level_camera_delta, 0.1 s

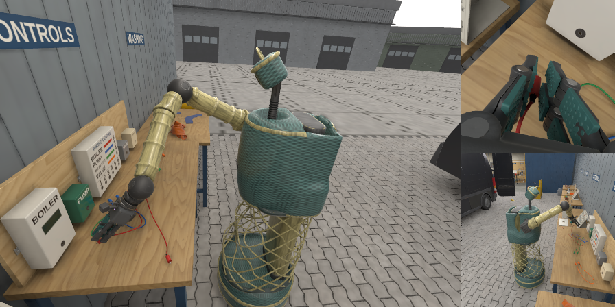R -435 641 527, -61 73 -31, -46 -1 89, 14. Base. Camera 753, 3 47 88, 100 -6 0

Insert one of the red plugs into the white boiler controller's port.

R491502503493511515494 B500500500
